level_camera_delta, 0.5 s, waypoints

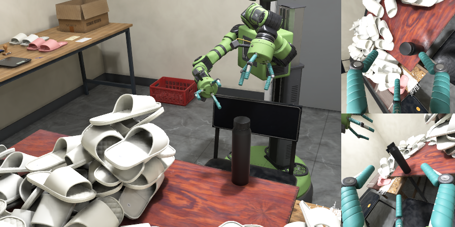R 141 626 1434, 11 0 -99, -99 0 -11, 102. L 240 465 1164, -37 76 -54, -51 32 80, 92. Camera 826, -2 43 90, 100 6 0

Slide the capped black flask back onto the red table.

R500500501501500501501 L499501500501500500500
